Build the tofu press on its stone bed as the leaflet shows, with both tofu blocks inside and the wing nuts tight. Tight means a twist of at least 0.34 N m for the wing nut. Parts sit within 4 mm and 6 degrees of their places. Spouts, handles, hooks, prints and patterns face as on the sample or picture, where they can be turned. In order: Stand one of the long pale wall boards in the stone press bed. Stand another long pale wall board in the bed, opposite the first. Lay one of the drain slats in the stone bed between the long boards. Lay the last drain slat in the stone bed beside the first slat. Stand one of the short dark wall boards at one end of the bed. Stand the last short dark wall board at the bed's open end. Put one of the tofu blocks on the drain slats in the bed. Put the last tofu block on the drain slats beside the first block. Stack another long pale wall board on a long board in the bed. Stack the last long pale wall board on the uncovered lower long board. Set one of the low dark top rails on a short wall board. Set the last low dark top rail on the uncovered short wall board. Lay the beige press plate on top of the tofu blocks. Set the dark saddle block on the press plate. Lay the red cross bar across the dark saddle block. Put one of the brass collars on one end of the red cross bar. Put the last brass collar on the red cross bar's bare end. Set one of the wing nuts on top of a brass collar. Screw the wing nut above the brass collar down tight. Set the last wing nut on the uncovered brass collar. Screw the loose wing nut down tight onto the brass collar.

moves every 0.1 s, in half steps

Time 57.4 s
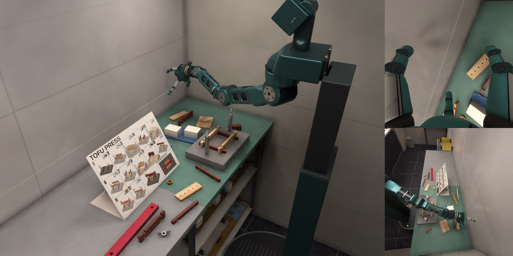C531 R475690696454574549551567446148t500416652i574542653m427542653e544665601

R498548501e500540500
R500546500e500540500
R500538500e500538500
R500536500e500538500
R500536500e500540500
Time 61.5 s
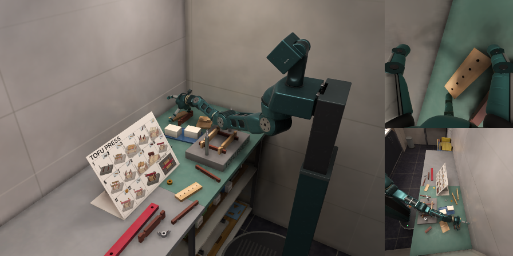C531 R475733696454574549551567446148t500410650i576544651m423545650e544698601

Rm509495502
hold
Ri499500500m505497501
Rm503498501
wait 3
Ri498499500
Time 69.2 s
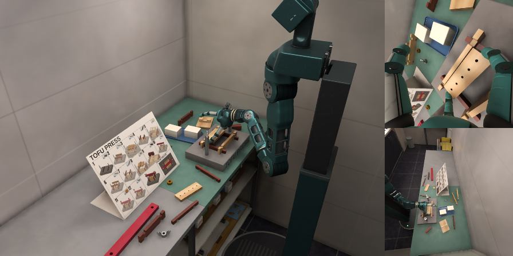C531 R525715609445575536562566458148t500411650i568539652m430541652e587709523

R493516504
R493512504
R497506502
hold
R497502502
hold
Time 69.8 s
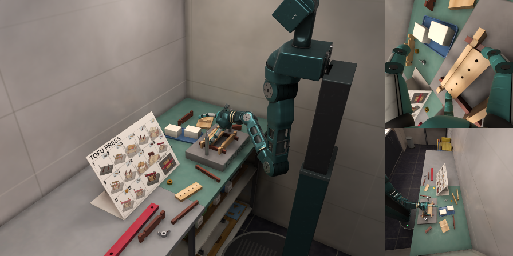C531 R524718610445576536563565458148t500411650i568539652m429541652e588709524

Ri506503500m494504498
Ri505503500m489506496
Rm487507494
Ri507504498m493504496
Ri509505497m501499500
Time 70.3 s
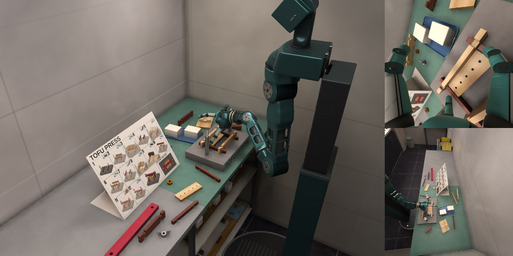C531 R524718610445575536563566458148t500411650i571541652m418547647e588709524

Ri511506496m505497503
Ri512507494m505497503
Ri502501499
Ri496498501
Ri494496503
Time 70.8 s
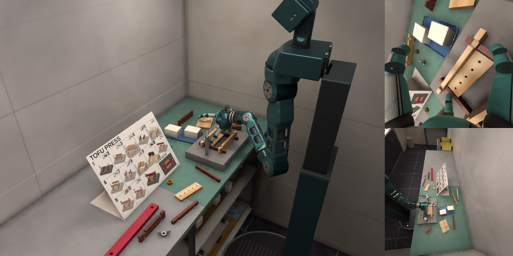C531 R524718610445576536563566458148t500410650i579545649m423544650e588709524

R500500500
Ri494496503
Ri492495504
Ri490494505
R499494498
R499482498i496498502e500482500
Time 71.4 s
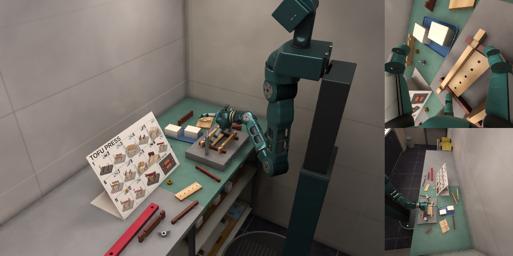C531 R524717610445576536563565458148t500411650i572541653m423544650e588709524

R497468499i499499500e500466500
R500456500i504502498e498456501
R500448500i505503497e498458504
R501446502i504503498e498458504
R500454500m500500501e499458503
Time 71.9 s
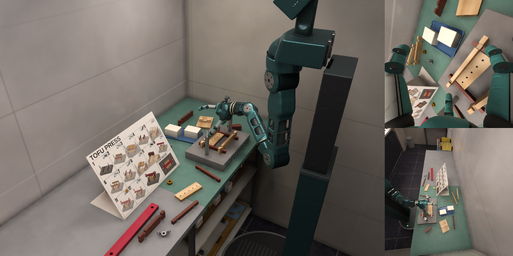C531 R524705610445576535563566458148t500411650i574543652m423544650e587699524

R500460500e500458500
R500460500e500458500
R500458500e500458500
R500458500e500458500
R500460500e500458500
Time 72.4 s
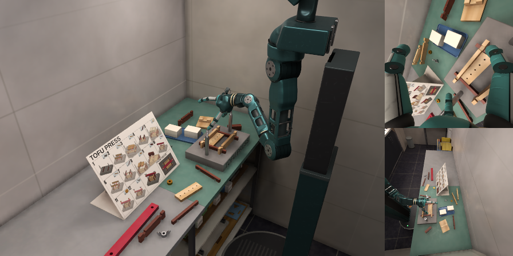C531 R524694610445576535563566458148t500411650i575543652m423544651e587688524

R500460500e500458500
R500460500e500458500
R500458500e500458500
R500460500e500458500
R500466500e501458497
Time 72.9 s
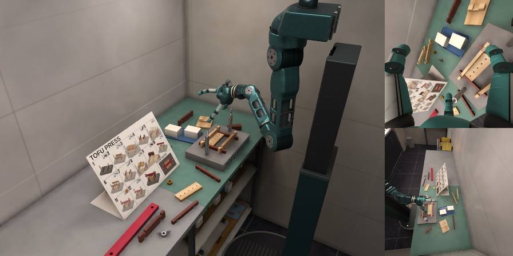C531 R524683610445576535563566458148t500411650i575543652m423544651e587677524

R500476500e501462494
hold
hold
hold
hold
hold
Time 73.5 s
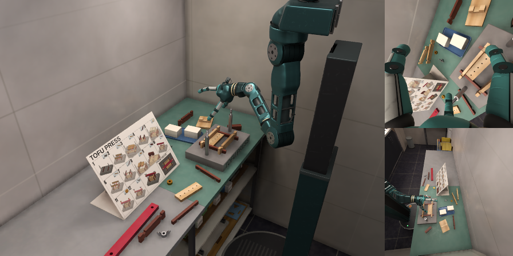C531 R524681610445576535562566458148t500411650i575543652m423544651e588672524

R514498508500506500500
R533498519500512500500
R557498531500520500500
R575500541500524500500
R581500546499526498500
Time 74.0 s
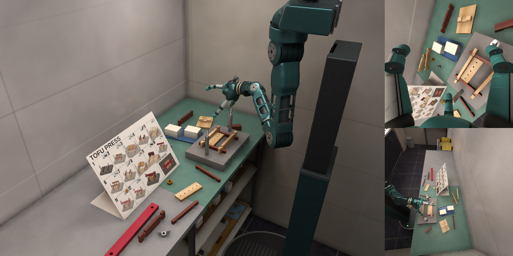C531 R535681616450575542556566450148t500411650i575543652m423544651e586672522

R578500546499526498500
R560500536502522499500
R537502522502516499500
R517500508
hold
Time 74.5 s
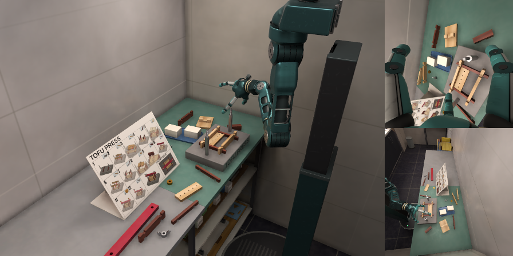C531 R549681624458576550548565441148t500411650i575543652m423544651e584672523

R500500500
hold
hold
B500500494
R500498500 B500500484
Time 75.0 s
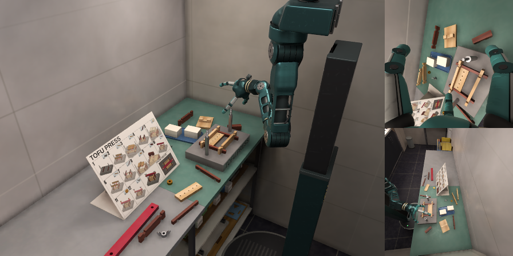C531 R550681625458576550547565441148t500411650i575543652m423544651e584672523

B500500472
R501500502 B500500462
B500500452
R501500502 B500500443
B500500435
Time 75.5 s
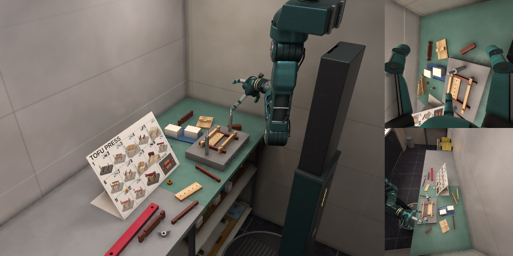C531 R567681632467576557537565434148t500411650i575543652m423544651e584672526

R503498500500502500500 B500500429
B500500424
B500500422
B500500420
B500500419
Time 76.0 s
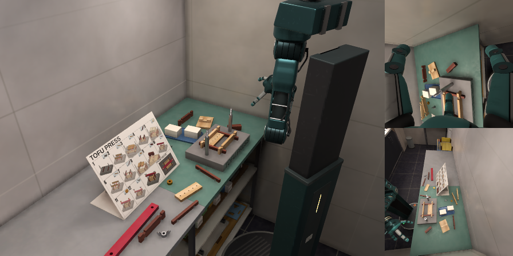C531 R599681637485576564516565426148t500411650i575543652m423544651e585672531

B500500421
B500500425
B500500429
B500500436
B500500443
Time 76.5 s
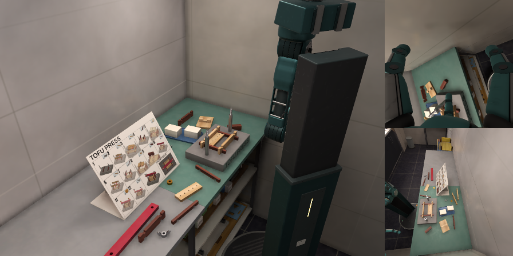C531 R628681634502576565496565424148t500411650i575543652m423544651e587672535

B500500452
R498500499 B500500462
B500500473
R498500502 B500500484
R498500502500498500500
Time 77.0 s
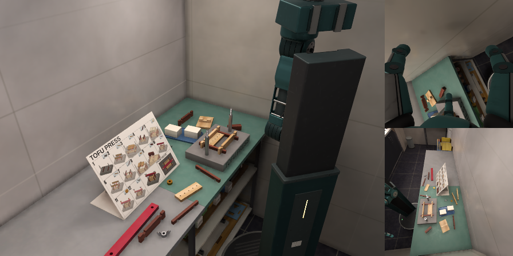C531 R640681630509576565488565425148t500411650i575543652m423544651e588672536

hold
hold
R500500500
hold
hold
R486504498495492495500
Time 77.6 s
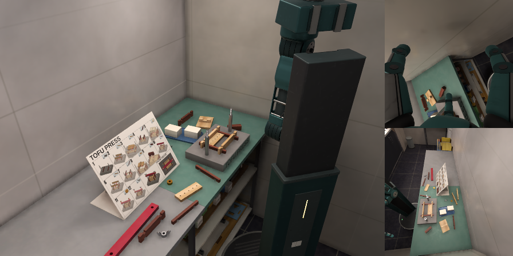C531 R639681630509576565489565425148t500411650i575543652m423544651e588672537

R470508495490482490500
R447510490483470483500
R427514487480460478500
R416514483480452476500
R410512480480448476500
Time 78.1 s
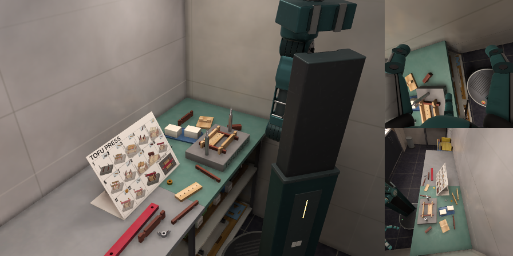C531 R622684627504584554527551418148t500411650i575543652m423544651e588672534

R409510477482444476500
R407510475484442479500
R406508471485442483500
R402506466486442485500
R403506462488440488500
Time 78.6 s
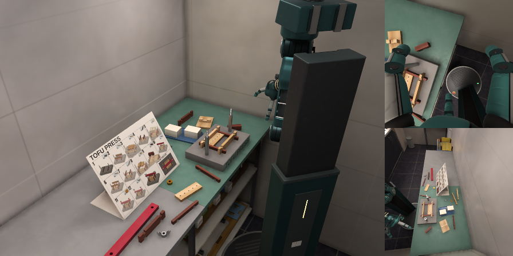C531 R597687619496591541573531439148t500411650i575543652m423544651e591671530

R404506458490440488500
R403506454492438490500
R403506452491438494500
R405506450491440496500
R404508446491438496500
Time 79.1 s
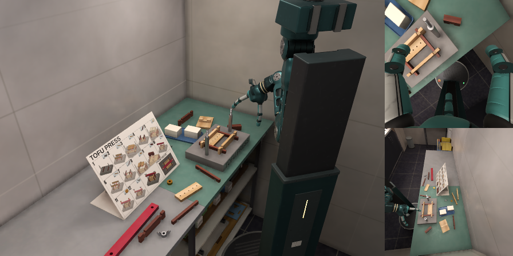C531 R571689605484595528597520486148t500411650i575543652m423544651e596671530

R405510442490438498500
R407512441490440498500
R410514437490442498500
R410514435490442500500
R412518433490442500500
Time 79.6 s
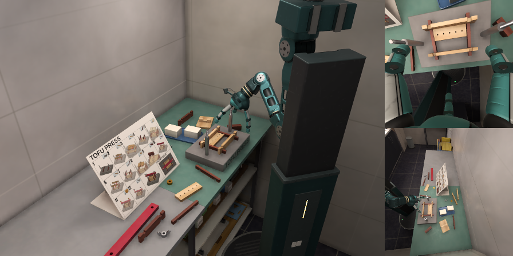C531 R547692588477597510591518538148t500411650i575543652m423544651e600672536

R415520432490442498500
R415522430491444496500
R418524426492444497500
R420528423495446495500
R423530421497446495500
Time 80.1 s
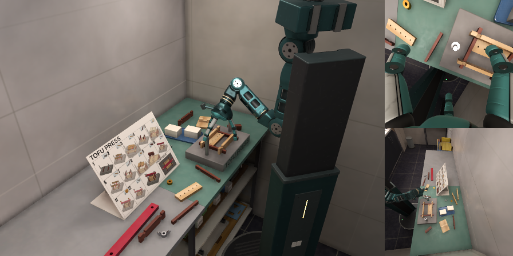C531 R526699568482598494562516577148t500411650i575543652m423544651e595673546

R427530420499446496500
R430532416499444494500
R436534413503444494500
R439536410505442495500
R446536407507440497500
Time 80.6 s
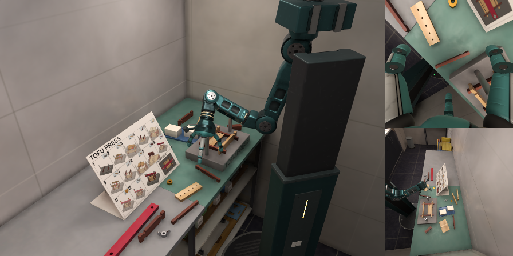C531 R509708545493599490516511598148t500411650i575543652m423544651e579671550

R452534408507440497500
R461534410509440497500
R469534413508440499500
R478534417508440499500
R484534422508440499500
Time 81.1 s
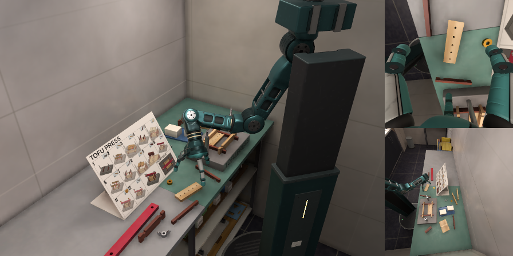C531 R501718522499600497461502592148t500411650i575543652m423544651e562666544

R490538429506442499500
R497544440504448499500
R500542464502468498500
R501536486500488500500
R500522500
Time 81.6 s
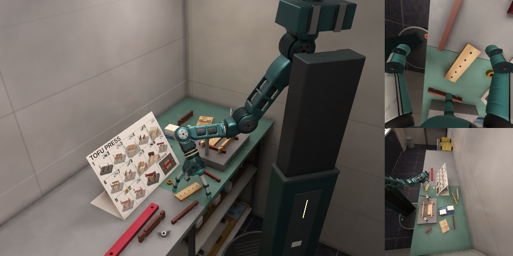C531 R500728512500600500434500575148t500411650i575543652m423544651e553660537

R502508502
R500500502500500500500
R500498500
Ri503501499
hold
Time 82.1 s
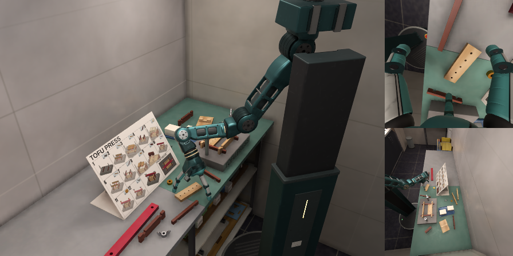C531 R500728512500600500434500575148t500411650i576544651m423544651e553660537

hold
hold
hold
hold
hold
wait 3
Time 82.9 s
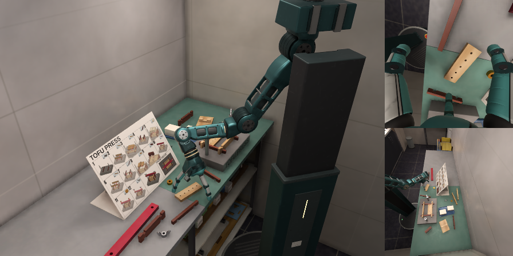C531 R500728512500600500434500575148t500411650i577544651m423544651e553660537

R502516500
R502532500
R502542500
R500544500
R500536498
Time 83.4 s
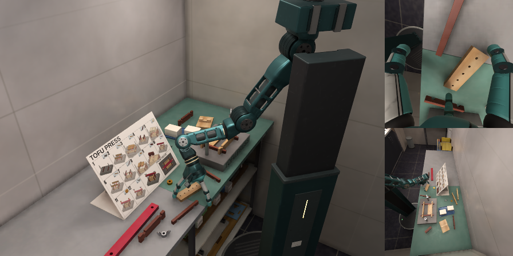C531 R501737512500600500434500575148t500411650i577544651m423544651e551659536

R500526500
R502514500
hold
hold
hold
Ri494497501m506497501
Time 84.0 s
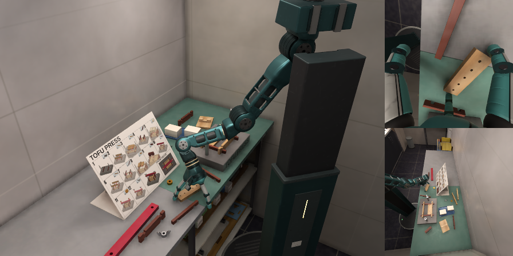C531 R501740512500600500434500575148t500411650i577544651m423544651e550658536

hold
Ri494496501m506497501
Ri494497501m506497501
Ri493496501m506496501
Ri491495501m508496501
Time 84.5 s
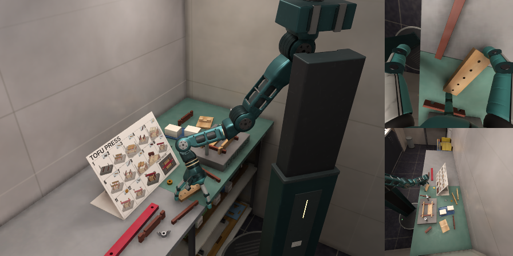C531 R501740512500600500434500575148t500411650i570540652m430540652e550658536

Ri490494502m509495501
Ri487492502m512493502
Ri485491503m515491503
Ri483490504m518490504
hold
hold
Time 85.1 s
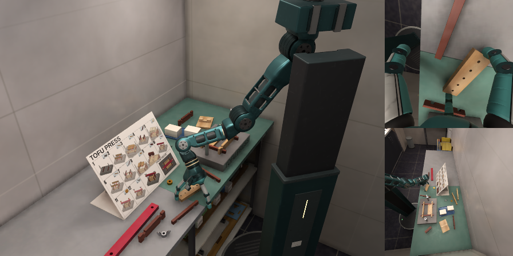C531 R501740512500600500434500575148t500411650i568540651m431540651e550658536

R500482500
R500464500
R500448502500504500500
R501438508502508500500
R500426522504524503500
